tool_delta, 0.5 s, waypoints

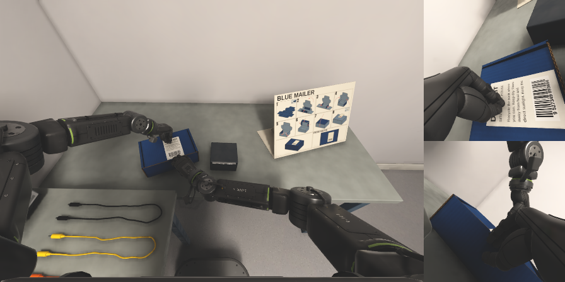R -149 600 358, -46 75 48, -53 -66 53, 14, tips 12 26 104, 18 52 106, 3 54 106, -12 62 105, -23 55 92. L -197 569 472, 0 100 -5, -63 -4 -78, 0, tips 11 -38 103, 18 -43 106, 3 -44 106, -11 -42 102, -23 -44 92. Base. Head 0 50. Camera 667, 0 77 64, 100 0 0

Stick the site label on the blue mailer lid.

R470523475513497507486t500508500i500489500m500490500r501483497l500489499 L503492500500500500500t502497499i500502499m500503498r500500500l500499500 B500500500
